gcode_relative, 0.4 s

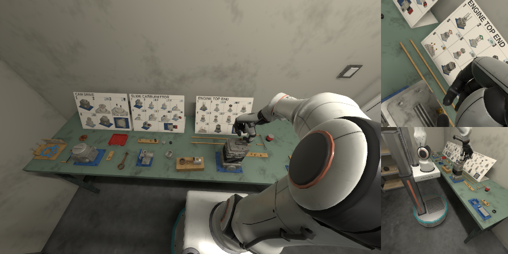R 454 -110 1046, -20 -10 -97, 89 41 -23, 6, tips 24 46 155, 25 87 157, 9 61 103, -14 58 91, -31 56 81. Base. Head 3 49. Camera 18 160 1634, 65 3 -76, 5 -100 0

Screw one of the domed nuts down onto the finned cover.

G91 G1 X1.3 Y-2.3 Z1.7 A0.0 B-0.1 C7.7 S6.1
M100 (thumb) 1.0 0.1 0.0
M100 (middle) 0.2 0.0 1.9
M100 (ring) -0.1 -0.8 1.7
M100 (little) 0.9 0.0 2.2
